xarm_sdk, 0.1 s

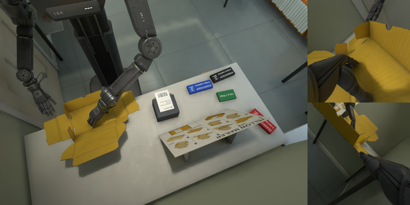R 263 -325 741, 25 9 -97, 91 33 26, 25, tips 47 87 62, 22 120 81, 4 129 86, -15 122 82, -33 102 74. L 413 -58 773, 2 -2 -100, -30 95 -3, 81, tips 13 8 102, 18 -89 104, 3 -90 105, -11 -91 102, -24 -88 86. Base. Camera 792 156 1740, -37 9 -92, 23 97 0
right.set_servo_cartesian([263.0, -324.9, 741.3, 164.9, 0.2, 109.8])
right.set_gripper_position(264)
right.move_thumb(46.9, 87.0, 62.4)
right.move_index(22.1, 120.3, 81.5)
right.move_middle(4.0, 128.9, 85.7)
right.move_ring(-14.9, 121.8, 81.6)
right.move_little(-32.9, 101.7, 73.7)
left.set_servo_cartesian([413.4, -58.3, 772.9, -178.4, 0.5, -162.2])
left.set_gripper_position(850)
left.move_thumb(13.1, 8.5, 102.0)
left.move_index(17.6, -89.1, 104.2)
left.move_middle(3.4, -89.9, 105.2)
left.move_ring(-10.7, -90.5, 101.9)
left.move_little(-23.7, -88.1, 85.6)
base.move(0.0, 0.0, 0.0)

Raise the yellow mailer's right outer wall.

right.set_servo_cartesian([273.7, -322.3, 704.9, 165.1, 0.2, 109.8])
right.set_gripper_position(263)
right.move_thumb(47.5, 87.3, 62.5)
right.move_index(22.2, 120.4, 81.2)
right.move_middle(4.1, 129.0, 85.6)
right.move_ring(-15.0, 121.5, 82.0)
right.move_little(-33.6, 103.7, 70.3)
left.set_servo_cartesian([409.4, -55.3, 762.5, -180.2, 0.0, -162.4])
left.set_gripper_position(742)
left.move_thumb(16.0, 7.1, 102.4)
left.move_index(17.5, -89.2, 103.7)
left.move_middle(5.4, -75.8, 107.9)
left.move_ring(-10.6, -90.4, 101.9)
left.move_little(-24.0, -87.9, 85.7)
base.move(-0.1, -0.2, 0.0)
